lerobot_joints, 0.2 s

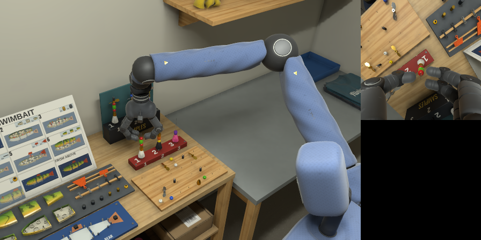R joints 132 4 -119 82 -71 45 111, 795 95 1003, 0 0 -100, 59 81 0, 20, tips 0 -22 159, 15 20 160, -15 20 160. Torso joints 441. Base. Camera -211 671 1937, 65 -49 -59, -57 -82 5
{"j1.pos": 132.0, "j2.pos": 4.2, "j3.pos": -119.3, "j4.pos": 82.4, "j5.pos": -70.9, "j6.pos": 44.5, "j7.pos": 111.0, "grip.pos": 13, "thumb_x.pos": 0.0, "thumb_y.pos": -22.0, "thumb_z.pos": 158.9, "index_x.pos": 15.2, "index_y.pos": 20.2, "index_z.pos": 159.9, "middle_x.pos": -15.2, "middle_y.pos": 19.8, "middle_z.pos": 159.9, "t1.pos": 440.7, "forward.pos": 0.0, "left.pos": 0.0, "turn_left.pos": 0.0}

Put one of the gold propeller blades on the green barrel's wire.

{"j1.pos": 132.5, "j2.pos": 4.1, "j3.pos": -119.2, "j4.pos": 82.0, "j5.pos": -71.5, "j6.pos": 45.2, "j7.pos": 110.4, "grip.pos": 13, "thumb_x.pos": 0.0, "thumb_y.pos": -21.9, "thumb_z.pos": 159.0, "index_x.pos": 15.2, "index_y.pos": 20.3, "index_z.pos": 159.9, "middle_x.pos": -15.2, "middle_y.pos": 20.2, "middle_z.pos": 160.1, "t1.pos": 440.8, "forward.pos": -0.1, "left.pos": 0.1, "turn_left.pos": 0.0}
